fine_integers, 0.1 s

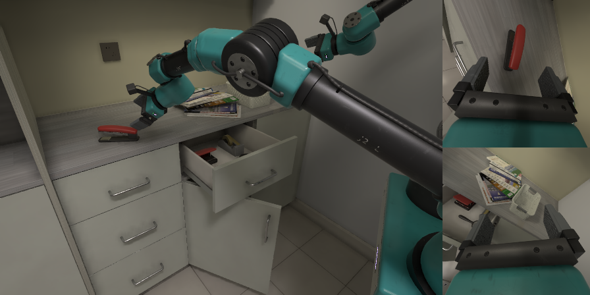R 528 -387 1153, 95 -10 -28, 8 -82 57, 94. L 925 122 974, 81 25 -54, 54 -68 50, 94. Camera 245 636 1269, 48 -74 -47, -83 -55 1
52841,-38722,115313,21430,5821,15513,9400,92484,12187,97394,23414,11748,14200,9400

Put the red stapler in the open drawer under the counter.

52837,-38715,115319,21428,5823,15514,9400,92709,12100,97147,23419,11726,14207,9400
